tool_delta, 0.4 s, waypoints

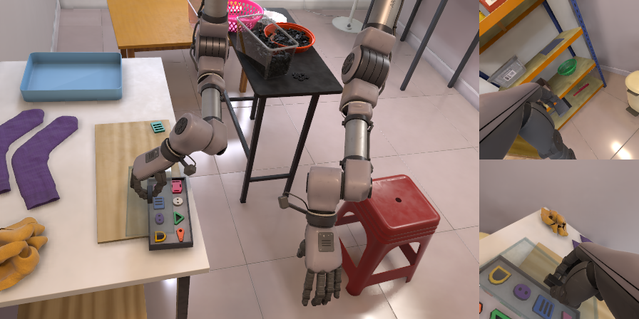R -136 835 709, 0 100 0, -98 0 -18, 8, tips 15 35 124, 21 58 125, 5 58 125, -12 43 56, -28 40 51. L 247 812 481, 0 100 0, -8 0 100, 96, tips 15 12 123, 26 -105 124, 5 -106 125, -16 -106 122, -40 -102 103. Base. Camera 916, 8 69 72, 99 -12 0

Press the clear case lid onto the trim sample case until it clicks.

R514452515500500500492t502519493i499489496m500491496r500500500l500500500 L500500500 B500500500
